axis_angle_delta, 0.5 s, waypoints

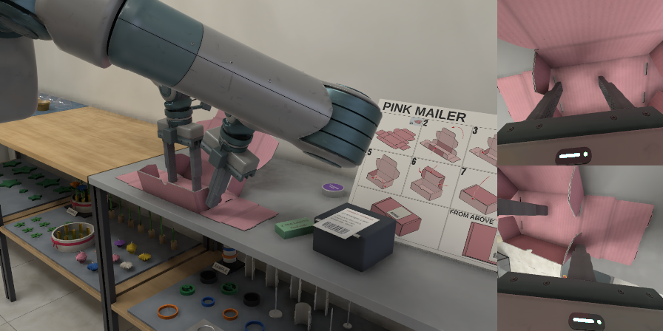R 487 -125 37, 3 41 -91, 2 -91 -41, 0. L 557 53 15, 6 0 -100, 1 -100 0, 84. Base. Camera -244 -877 492, 71 62 -33, 66 -75 1

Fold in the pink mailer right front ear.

right position: -0.8 6.7 -0.7; rotation: -0.02 -0.79 -0.61 0.3
left position: -0.1 0.0 -1.9; rotation: 0.23 -0.96 -0.18 0.4; gripper: 8.4
base: 0.0 0.0 0.0
